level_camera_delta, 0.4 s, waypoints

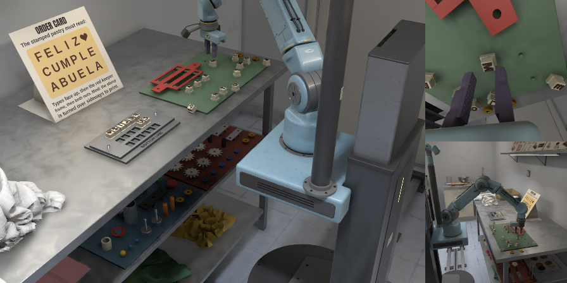R -24 823 1874, -1 100 -1, -62 0 78, 27. Base. Camera 1739, -1 55 84, 100 1 0

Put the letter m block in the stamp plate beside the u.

R503504506500500500500 B500500500
